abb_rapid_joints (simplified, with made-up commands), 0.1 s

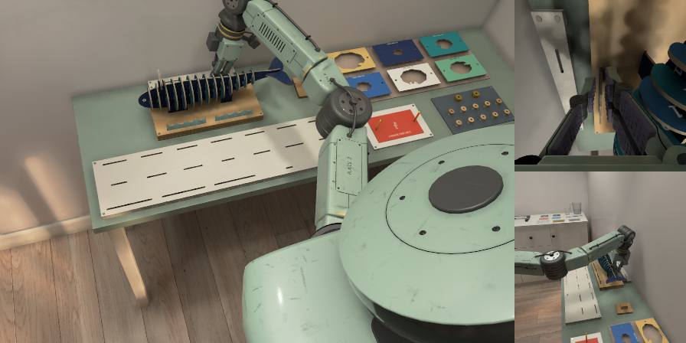R joints 32 91 -80 58 101 -96 -62, 870 19 37, -7 26 -96, -100 0 7, 12. Torso joints 556. Base. Camera 48 266 971, 47 -24 -85, -31 -94 9
MoveAbsJ [32.3,90.7,-79.7,57.7,100.5,-96.0,-62.3], v10, fine, tool0;
g_MoveTo 12.0;
Set_torso [556.4];
Set_base [0.0,0.0,0.0];

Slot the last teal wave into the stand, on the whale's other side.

MoveAbsJ [30.8,94.1,-79.6,54.5,102.9,-98.0,-63.0], v200, fine, tool0;
Set_torso [558.3];
